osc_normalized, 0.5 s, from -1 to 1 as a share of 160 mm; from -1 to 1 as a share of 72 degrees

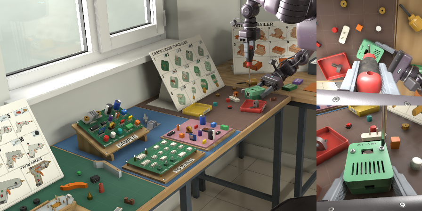R 455 -69 758, 20 87 -45, 97 -23 -1, 66. L 489 -44 951, 0 1 -100, 11 -99 -1, 31. Base. Camera -827 1508 1478, 75 -56 -36, -62 -78 -6

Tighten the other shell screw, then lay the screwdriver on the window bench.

[0.000, 0.000, 0.000, 0.000, 0.000, 0.000, -0.01, -0.013, 0.010, 0.002, -0.002, -0.007, 0.830, 0.60, 0.000, 0.000, 0.000]
